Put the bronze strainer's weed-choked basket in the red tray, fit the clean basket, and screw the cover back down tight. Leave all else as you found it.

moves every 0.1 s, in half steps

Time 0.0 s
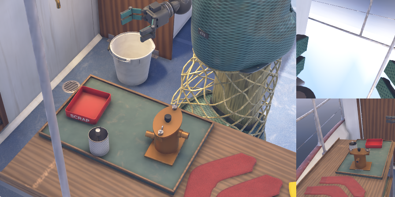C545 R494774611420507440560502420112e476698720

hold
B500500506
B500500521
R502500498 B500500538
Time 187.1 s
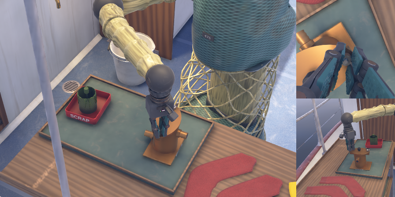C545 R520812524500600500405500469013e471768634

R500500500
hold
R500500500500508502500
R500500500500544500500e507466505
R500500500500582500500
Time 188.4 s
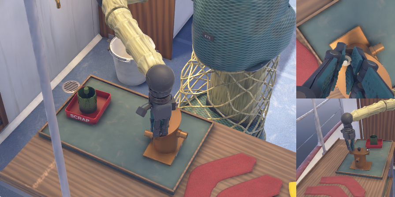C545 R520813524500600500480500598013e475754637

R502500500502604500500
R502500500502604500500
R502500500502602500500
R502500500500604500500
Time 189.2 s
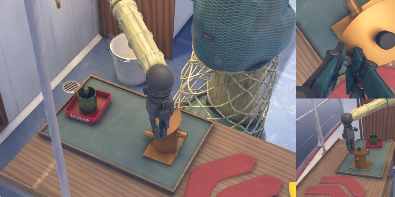C545 R520813524500600500598500519013e482742638

R502500500500610500500
R504500500500610500500
R504500500500594500500
R504500500502552500500
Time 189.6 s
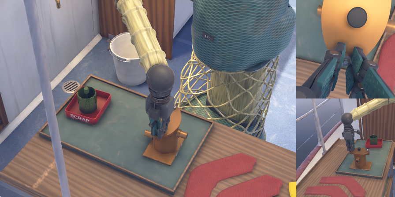C545 R519813524500600500584500446013e487735639

hold
R502500500500506500500
hold
hold
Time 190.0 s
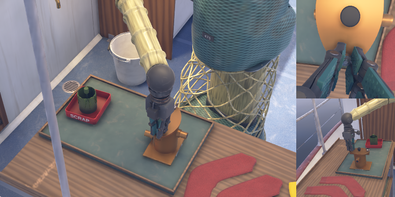C545 R519813524500600500581500441012e487735639

R504500500500522500500
R504500500500538500500
R504500500500530500500
hold
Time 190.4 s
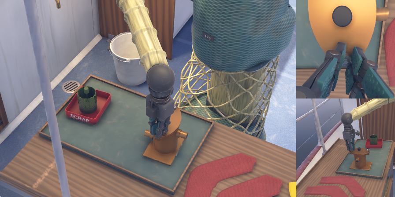C545 R519813524500600500570500429012e488733639

hold
R504500500500490500500
R504500500500478500500
R504500500500482500500
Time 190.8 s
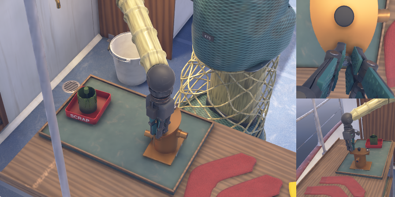C545 R519813524500600500575500434012e488734639

R504500500500490500500
hold
hold
R504500500500496500533
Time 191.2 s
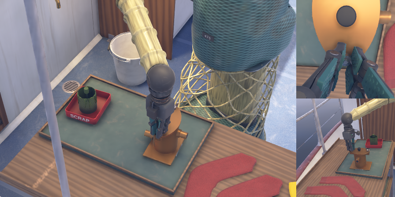C545 R519813524500600500576500435012e488734639

hold
hold
R502500500
hold
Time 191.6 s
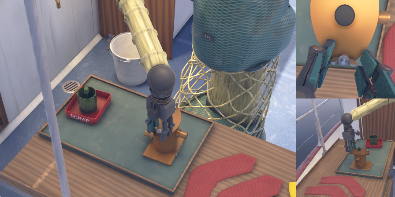C545 R520813524500600500577500436045e488734639

hold
hold
hold
R500474500
R502450504500494500500
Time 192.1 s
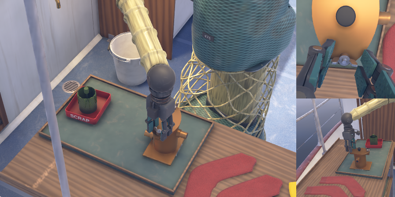C545 R520811524500600500577500436045e488734639

R510444521500470500500
R520456540500444500500
R528468564500424500500
R535480581500412500500e454482552
